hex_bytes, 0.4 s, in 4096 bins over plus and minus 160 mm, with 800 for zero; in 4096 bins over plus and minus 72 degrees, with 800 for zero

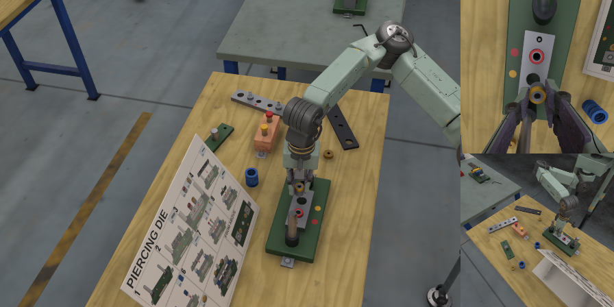R 100 946 756, 0 100 0, -99 0 16, 23. Base. Camera 1048, -6 73 68, 100 8 0

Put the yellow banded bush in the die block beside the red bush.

8617A884A80080182DFF6800800800
